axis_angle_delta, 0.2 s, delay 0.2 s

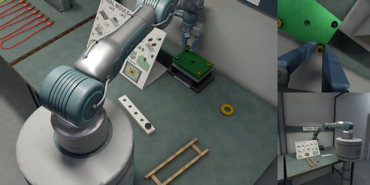R 754 170 121, 0 0 -100, -27 96 0, 23. Base. Camera -178 -449 1156, 43 44 -79, 71 -70 0

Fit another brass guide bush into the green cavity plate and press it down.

position: 0.0 0.0 -0.9; rotation: 0.74 -0.67 0.01 0.4; gripper: 1.5
base: 0.0 0.0 0.0
